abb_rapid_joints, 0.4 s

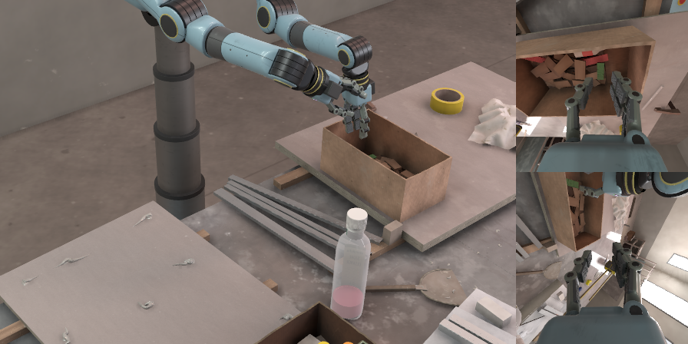R joints 60 -11 33 46 -78 2, 665 56 358, 11 79 -60, -10 61 79, 36. L joints 33 -8 66 -13 -95 82, 566 195 179, 7 10 -99, -98 19 -5, 32. Torso joints 633. Camera 1729 -1117 1254, -63 53 -57, 63 77 2
T_ROB_R: MoveAbsJ [59.8,-10.6,32.5,46.2,-78.3,1.7], vmax, fine, tool0;
T_ROB_R: g_MoveTo 36.0;
T_ROB_L: MoveAbsJ [33.2,-8.0,65.6,-13.0,-94.9,81.8], vmax, fine, tool0;
T_ROB_L: g_MoveTo 32.0;
Set_torso [632.6];

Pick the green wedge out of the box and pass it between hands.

T_ROB_R: MoveAbsJ [59.6,-10.6,32.8,46.2,-78.5,1.8], vmax, fine, tool0;
T_ROB_L: MoveAbsJ [35.9,-6.0,48.1,-11.9,-79.9,84.9], vmax, fine, tool0;
